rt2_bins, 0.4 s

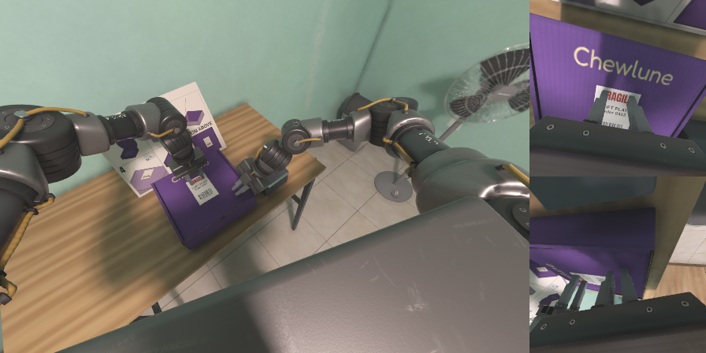R 481 -46 104, 9 63 -77, -89 -29 -35, 12. L 582 86 97, 0 0 -100, 32 -95 0, 34. Base. Camera 116 -23 716, 53 -18 -83, -33 -95 0

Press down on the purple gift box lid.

0 129 128 126 128 128 128 227 128 128 128 128 128 128 175 128 128 128
